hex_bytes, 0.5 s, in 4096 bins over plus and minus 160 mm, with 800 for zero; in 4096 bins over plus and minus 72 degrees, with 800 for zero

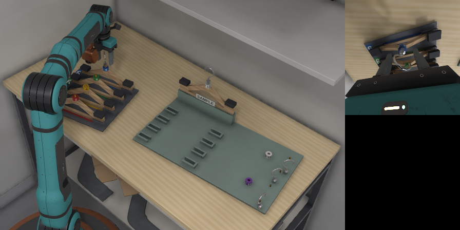R -264 1225 1610, 0 100 0, 87 0 -50, 56. Camera 1376, 2 69 72, 100 -3 0

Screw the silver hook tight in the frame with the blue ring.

8048078088098017D4D96
